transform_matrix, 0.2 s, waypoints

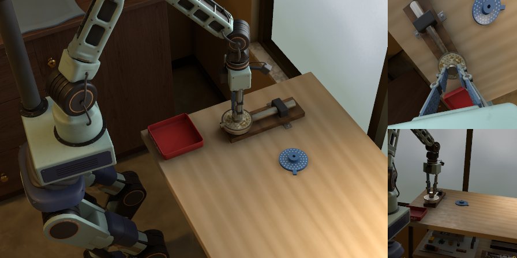R 489 -59 896, 1 0 -100, -20 -98 0, 29. Camera -55 -1313 2273, 21 65 -73, 94 -34 -4
matrix: 0.981 -0.195 0.006 0.489 -0.195 -0.981 -0.002 -0.059 0.006 0.001 -1.000 0.896; gripper: 0.029

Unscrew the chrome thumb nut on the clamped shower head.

matrix: 0.978 -0.207 0.005 0.490 -0.207 -0.978 -0.004 -0.059 0.006 0.003 -1.000 0.896; gripper: 0.024
